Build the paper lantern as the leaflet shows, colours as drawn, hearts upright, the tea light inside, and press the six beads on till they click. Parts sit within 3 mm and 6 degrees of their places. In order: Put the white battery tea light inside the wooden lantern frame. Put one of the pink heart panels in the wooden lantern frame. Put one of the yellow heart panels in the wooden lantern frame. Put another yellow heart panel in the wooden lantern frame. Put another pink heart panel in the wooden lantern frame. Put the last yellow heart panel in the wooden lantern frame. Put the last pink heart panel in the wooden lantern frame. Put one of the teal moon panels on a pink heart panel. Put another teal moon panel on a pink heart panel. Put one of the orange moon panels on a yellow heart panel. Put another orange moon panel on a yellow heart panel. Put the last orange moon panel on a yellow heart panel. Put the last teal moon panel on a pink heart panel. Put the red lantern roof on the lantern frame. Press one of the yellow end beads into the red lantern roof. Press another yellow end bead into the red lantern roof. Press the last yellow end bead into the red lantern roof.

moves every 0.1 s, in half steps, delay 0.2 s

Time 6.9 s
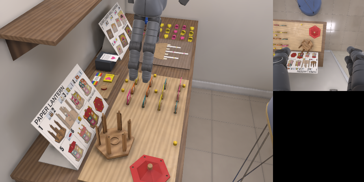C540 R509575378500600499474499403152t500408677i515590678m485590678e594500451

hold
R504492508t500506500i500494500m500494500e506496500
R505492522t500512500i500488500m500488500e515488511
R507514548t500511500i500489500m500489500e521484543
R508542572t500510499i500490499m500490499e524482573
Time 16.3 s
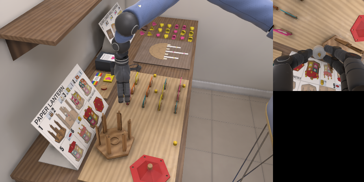C540 R485682454501600492513492401028t500474676i515524678m485524677e565568525

R470488408498490502500e461500422
R478510429498492500500
R488528461
R497534486
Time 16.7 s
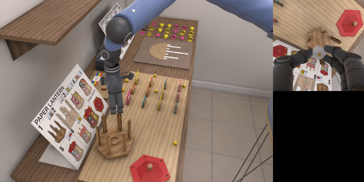C540 R478678432502600492521492403028t500474676i515524677m485524677e557565507

R502522498
hold
hold
hold
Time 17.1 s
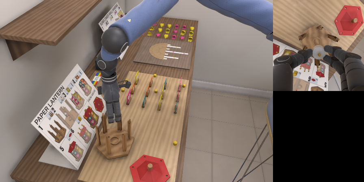C540 R477684429502600492522491403028t500474676i515524677m485524677e555568506

hold
hold
R502500500
hold
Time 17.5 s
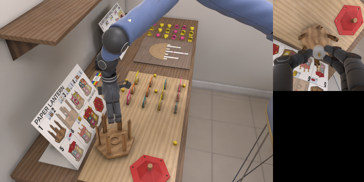C540 R477684428502600491522491403028t500474676i515524677m485524677e555568506

hold
hold
R502520494
R499548490502500502500
R500574492
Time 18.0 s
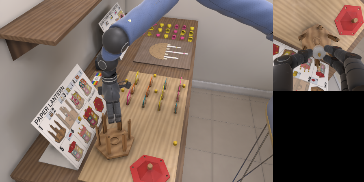C540 R477684429502600491522491403028t500474676i515524677m485524677e555569506

R500586496e484554497
R502592498e484556495
R504588498
R502572496
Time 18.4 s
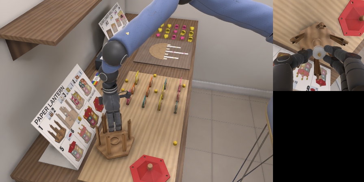C540 R477702428502600492522492403028t500474676i515524677m485524677e551580504

R502554496
R502528498
hold
hold
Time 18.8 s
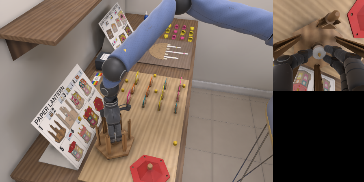C540 R477717428502600492522492403028t500474676i515524677m485524677e549588504

hold
R502502498498500500500
R502506498
R502508500
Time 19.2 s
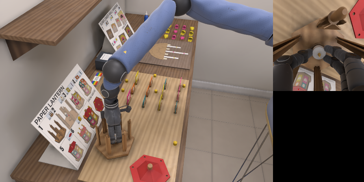C540 R477717428501600492522492403028t500474676i515524677m485524677e549589505

R502508498
R502506498
R502504498
hold
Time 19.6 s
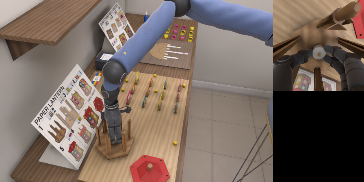C540 R477719428502600491522491403028t500474676i515524677m485524677e549590505

R502498498
hold
hold
Rt500506498i500496499m500496499
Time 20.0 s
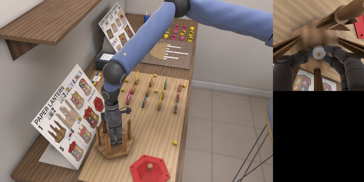C540 R477720428501600491522491403028t500474676i515524677m485524677e549591505

Rt500500501i500499500m500499500
Rt500498500i500502500m500502500
Rt500497500i500503500m500503500
Rt500496500i500504500m500504500
Rt500497500
Ri500503500m500503500
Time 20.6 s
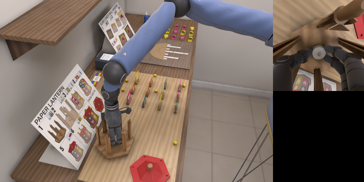C540 R477720428501600491522491403033t500471676i515526678m485526678e549591505

hold
R502486498i500502500m500502500
R502464498
R502432498e506462498
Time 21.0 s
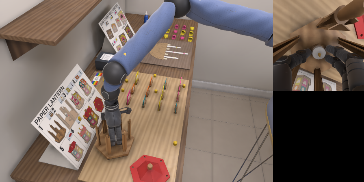C540 R477719428501600491522491403039t500468677i515529678m485530678e549590505

R500400500e512440499
R500380502e516430499
R500374504e518428497
R503394512502496498500
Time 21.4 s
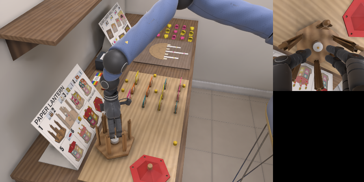C540 R477700428501600491522491403040t500468677i515530678m485530678e553577506

R506422526502490498500
R511456553500478498500
R519486587500462500500
R527504613502450500500e535478556
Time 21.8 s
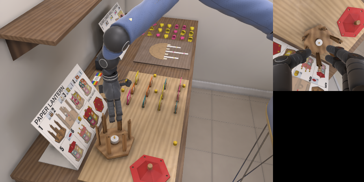C540 R478682435502600492531492405040t500468677i515530678m485530678e558566510

R531510622502446500500e539476556
R529512620502446500500e539482554
R529514622502446500500e537488552
R527514623500446500500e535496554
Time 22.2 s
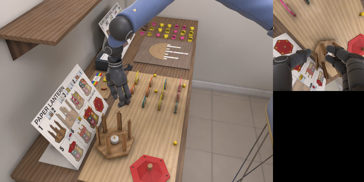C540 R484685461504600494565493424040t500468677i515530678m485530678e567561524

R527516621500446498500e536514560
R527524615502450498500e529526556
R526536603502454500500e523542555
R521548581500462500500e515546543
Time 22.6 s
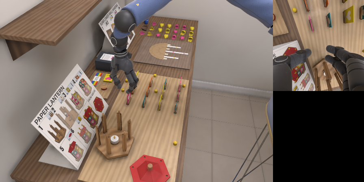C540 R489689488507600496589492455040t500468677i515530678m485530678e575562537

R515562555500474498500
R508562532502484500500e491546513
R503554514e491558517
R502536502e493552514
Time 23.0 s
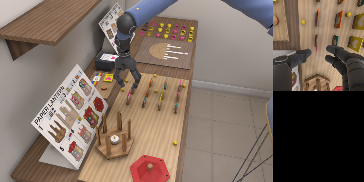C540 R492702502508600497597491476040t500468677i515530678m485530678e578570545

R504514498
hold
R502496496
hold
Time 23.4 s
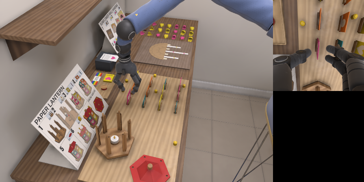C540 R492707503508600498597492476040t500468677i515530678m485530678e577576547

hold
R500512496t500504500i500496500m500496500
R500524496500498500500t500512500i500488500m500488500
R502530496t500512500
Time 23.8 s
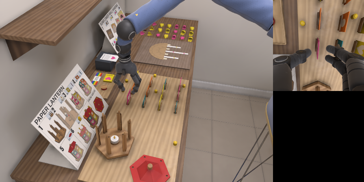C540 R492708503508600498597492476039t500469677i515530678m485530678e577577547

R502524496500500500500t500504500i500497500m500497500
R502512498t500507497i500494498m500494498
Rt500503500i500497500m500497500
Rt500508497i500494498m500494498
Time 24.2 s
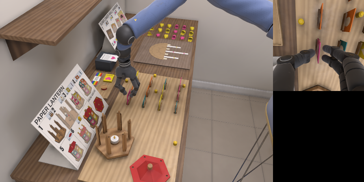C540 R492714502508600498597492477020t500479676i515521678m485521678e575580546

Rt500515494i500488496m500488496
Rt500501501i500498501m500498501
Rt500498503i500500502m500500502
R502498498t500496502i500502501m500502501
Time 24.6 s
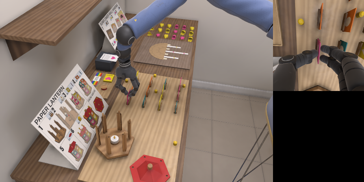C540 R492714503508600498597492477000t500490673i515512676m485512676e576581546

Rt500507498i500494498m500494498
Rt500512495i500490496m500490496
Rt500501501i500498501m500498501
Rt500497501i500502501m500502501
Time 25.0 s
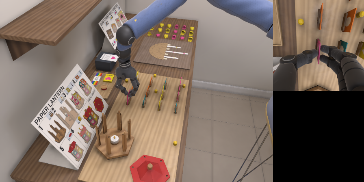C540 R492714503508600498597492477000t500490674i515511676m485511676e576581546

Rt500503499i500498499m500498499
Rt500509496i500494497m500494497
Ri500493497m500493497
R502494498t500509496i500493497m500493497
R502476498
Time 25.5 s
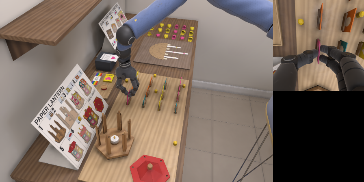C540 R492714503508600498597492477000t500490675i515511676m485511676e576581546

R500452496i500493498m500493498
R499420488500502500500
R499398478500506500500e509448489
R498390458502514500500
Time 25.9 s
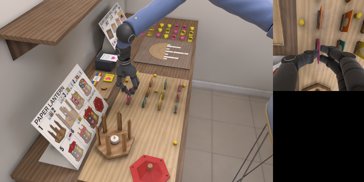C540 R492707502508600498597492476000t500490675i515511676m485511677e577576547

R494396436502522502500
R491416414500528502500
R488436399498534502500
R485452385498540502500e469480450
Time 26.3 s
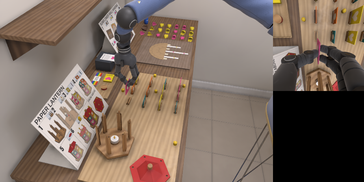C540 R491685492506600497593494464000t500490675i515511677m485511677e578565543

R487462381500540502500e466466436
R489464378498540502500e466478440
R489466378496542502500e465498448
R489468380496542502500
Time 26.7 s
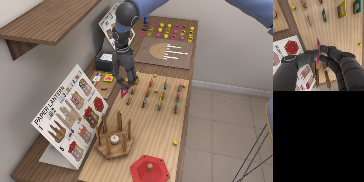C540 R488675467503600496579495439000t500490675i515511677m485511677e572559530

R487466381496540502500
R487468381496540502500e470484434
R487470381496540502500e474474425
R489474384496540502500e470494434
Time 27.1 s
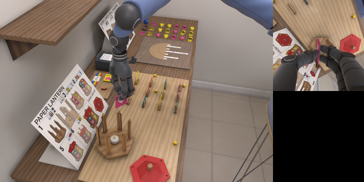C540 R485669441499600492556494418000t500490675i515511677m485511677e565558517

R490486394496536502500e469514444
R491512416496528502500
R495534442496520502500
R498542472
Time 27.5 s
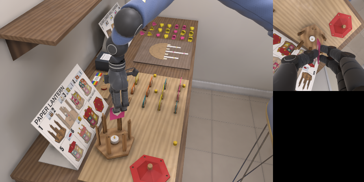C540 R482665417496600491531493405000t500490675i515511677m485511677e558558503

R501538490i500492497m500492497
R504522496
hold
hold
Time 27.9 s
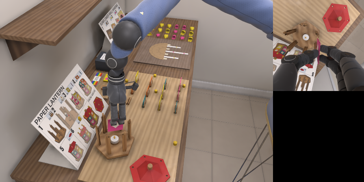C540 R482674412495599490525492404000t500490675i515511677m485511677e555564502

hold
R500510498498504500500
R498524496498506500500
R500526496498504500500
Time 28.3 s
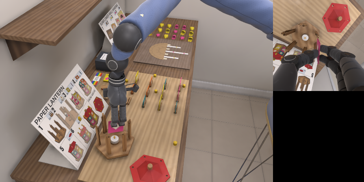C540 R482674412494599490525491404000t500490675i515511677m485511677e555565503

R502518496
R506510498
R506504500500500500500
R504506498500500498500
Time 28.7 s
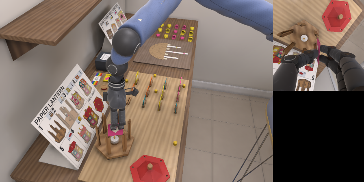C540 R481679412494599488522490403000t500490675i515511677m485511677e554568504

R498512496502500494500e491508483
R494526496504500492500e484514471
R494540494504500492500e480526469
R496558496502500494500e481540479
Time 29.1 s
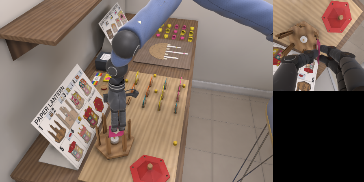C540 R481682412497599489522490403000t500490675i515511677m485511677e553570501

R500570498
R500572500
R500568498500500500500
R502556496
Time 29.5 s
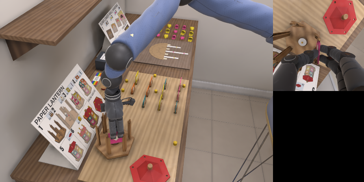C540 R481696412501600490522490403000t500490675i515511677m485511677e549579498

R502544496
R502526498
R502512498
R502502498
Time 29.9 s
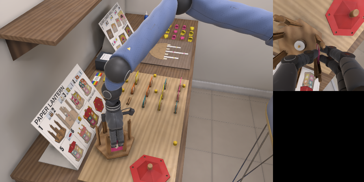C540 R480707412502600490522490403000t500490675i515511677m485511677e548586498

hold
hold
Rt500507498i500494498m500494498
Rt500502499i500498499m500498499
Rt500499500i500501500m500501500
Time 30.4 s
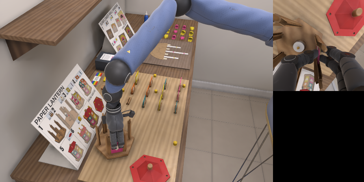C540 R480709412501599490522490403000t500490675i515511677m485511677e548586498

Rt500498500i500502500m500502500
Rt500498500i500502500m500502500
Ri500502500m500502500
Ri500501500
Rt500498500i500501500
R502496498t500497501i500502501m500502501
R502478498t500496501e502486496
